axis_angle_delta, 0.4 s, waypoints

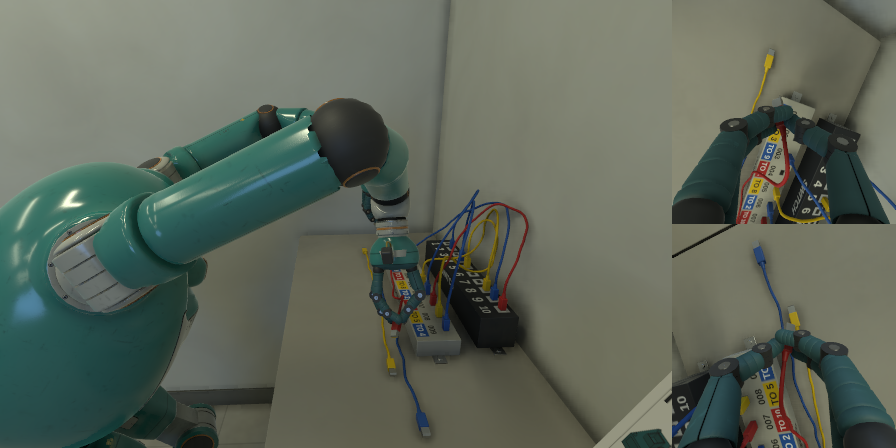R 511 -199 91, -7 -36 -93, -85 50 -14, 0, tips 0 -8 143, 12 -1 143, -12 15 147. L 646 187 154, 20 23 -95, 98 3 22, 0, tips 0 8 144, 12 1 143, -12 -15 147. Base. Camera 226 -723 479, 29 90 -33, 95 -31 -1

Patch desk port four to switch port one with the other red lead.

right position: 4.3 8.2 2.2; rotation: 0.41 -0.71 -0.57 23.5; thumb: 0.0 0.9 -0.4; index: 0.0 -0.3 -0.2; middle: 0.0 -1.7 -0.7
left position: 3.7 -1.0 6.8; rotation: -0.74 -0.34 0.58 26.5; thumb: 0.0 -1.2 -0.6; index: 0.0 0.3 -0.2; middle: 0.0 1.9 -0.8
base: 0.0 0.0 0.0
